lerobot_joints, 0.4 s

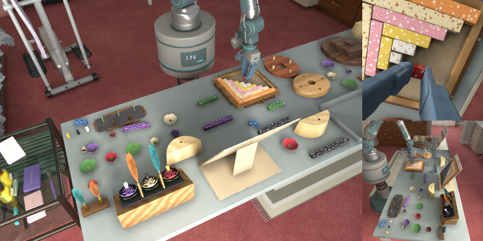R joints -24 35 124 -3 21 -71, 431 158 41, 1 0 -100, -99 -15 -1, 18. Torso joints 161. Base. Camera 1384 -395 860, -67 15 -73, 27 96 -5
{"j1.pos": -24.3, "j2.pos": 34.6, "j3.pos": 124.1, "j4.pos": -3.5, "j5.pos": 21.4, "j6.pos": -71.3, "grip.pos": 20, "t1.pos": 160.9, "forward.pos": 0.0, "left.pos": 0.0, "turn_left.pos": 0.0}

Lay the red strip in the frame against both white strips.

{"j1.pos": -23.6, "j2.pos": 37.3, "j3.pos": 124.0, "j4.pos": -3.5, "j5.pos": 18.8, "j6.pos": -71.9, "grip.pos": 32, "t1.pos": 160.9, "forward.pos": 0.0, "left.pos": 0.0, "turn_left.pos": 0.0}
